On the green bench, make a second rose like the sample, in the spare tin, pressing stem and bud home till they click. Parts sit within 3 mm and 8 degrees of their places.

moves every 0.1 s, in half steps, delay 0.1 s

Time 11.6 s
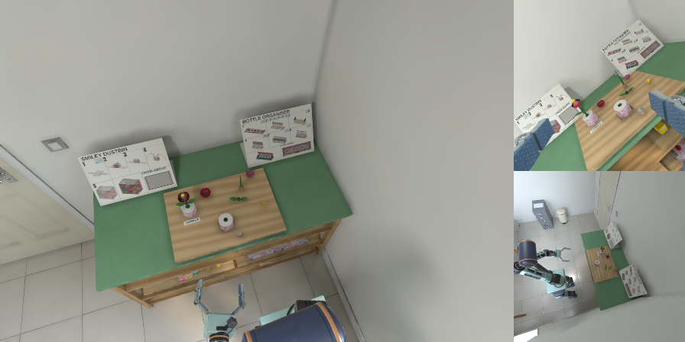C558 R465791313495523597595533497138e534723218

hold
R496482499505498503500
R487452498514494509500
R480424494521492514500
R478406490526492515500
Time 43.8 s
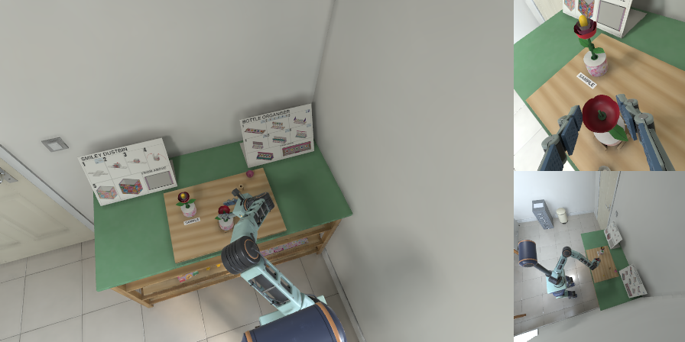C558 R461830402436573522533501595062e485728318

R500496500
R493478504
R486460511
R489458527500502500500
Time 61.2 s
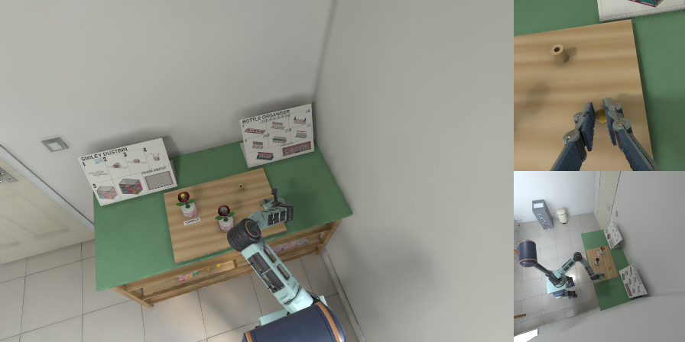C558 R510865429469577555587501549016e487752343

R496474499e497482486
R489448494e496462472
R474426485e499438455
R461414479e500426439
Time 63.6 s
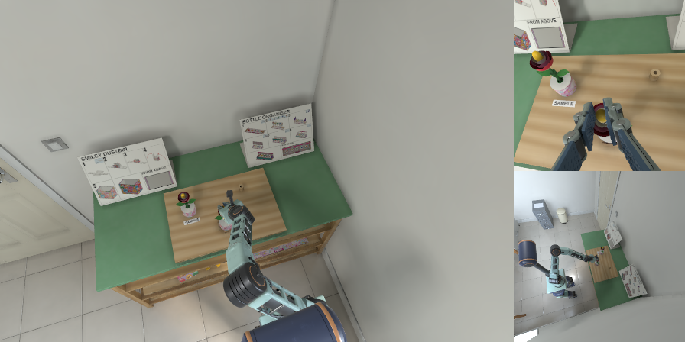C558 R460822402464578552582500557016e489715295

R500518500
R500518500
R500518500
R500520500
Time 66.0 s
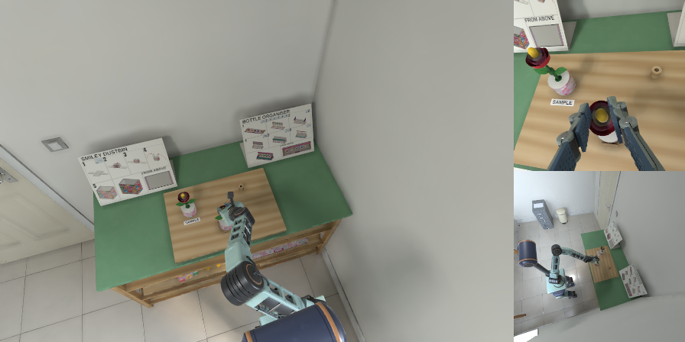C558 R461825402463577552582501557033e487717296

R500498498
R503480495
R508462490
R519456474
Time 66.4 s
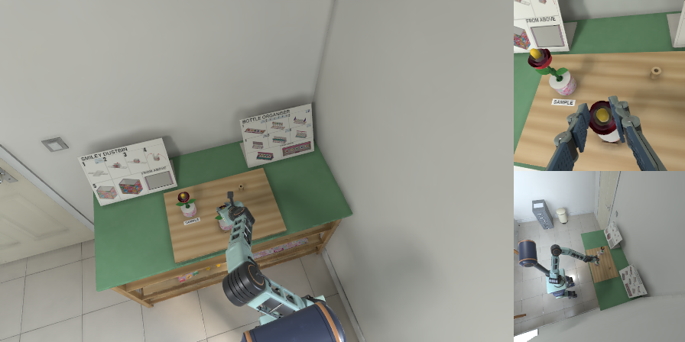C558 R461822401463577552582500557033e489716295

R530460457
R542470445e571454459
R546478437e584456462
R536486448e576464474
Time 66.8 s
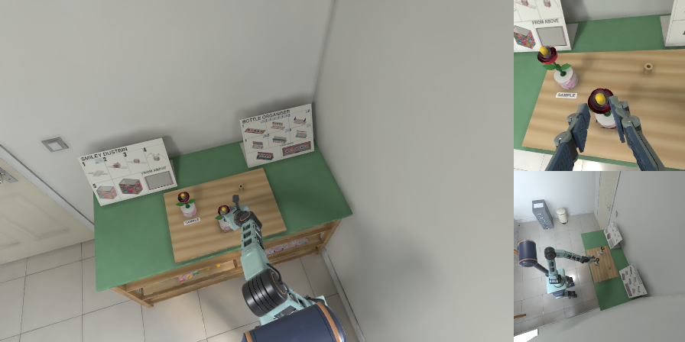C558 R468814391463577552582500557033e502706288

R526494466
R513500483
hold
hold
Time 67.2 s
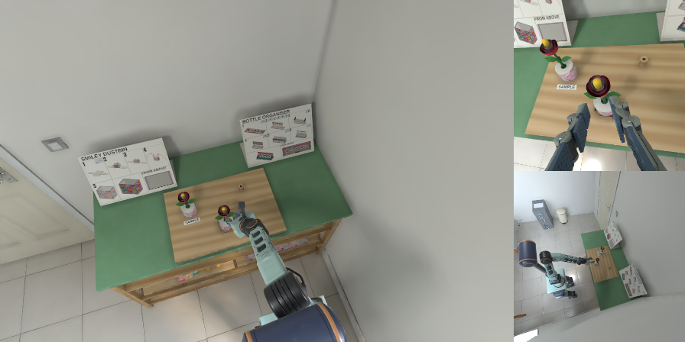C558 R473812384463577552582501557033e516700284

hold
hold
hold
hold
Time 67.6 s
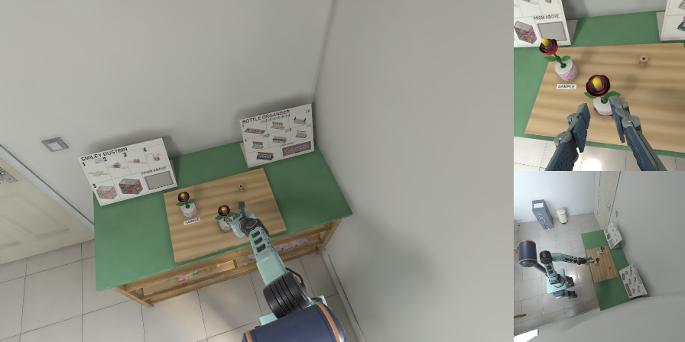C558 R473812384463578551582501557033e515700284

hold
hold
hold
hold
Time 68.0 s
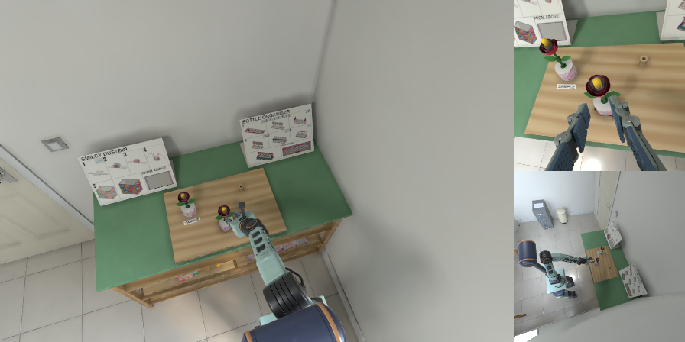C558 R473812384463578551582501557033e515700284

done
